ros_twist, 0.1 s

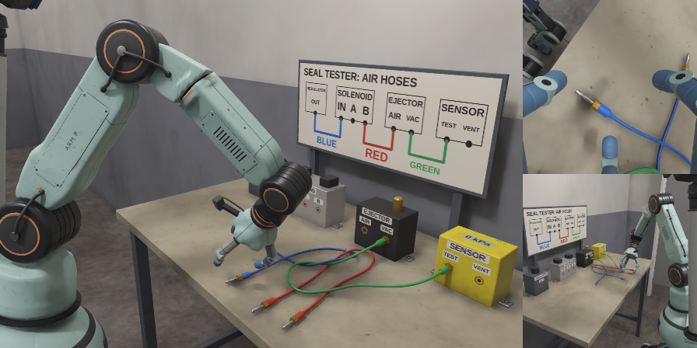R 312 -158 930, 1 63 -77, 99 8 8, 90, tips 0 -53 147, 46 26 147, -46 26 147. Base. Camera -160 -843 1388, 59 75 -32, 79 -62 0

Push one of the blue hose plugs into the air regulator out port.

twist: {linear: {x: -0.006, y: 0.008, z: -0.095}, angular: {x: -0.12, y: 0.03, z: 0.26}}
gripper: {position: 0.090}
thumb: {thumb_x: 0.000, thumb_y: 0.000, thumb_z: 0.000}
index: {index_x: 0.000, index_y: 0.000, index_z: 0.000}
middle: {middle_x: 0.000, middle_y: 0.000, middle_z: 0.000}
cmd_vel: {linear: {x: 0.000, y: 0.000}, angular: {z: 0.00}}
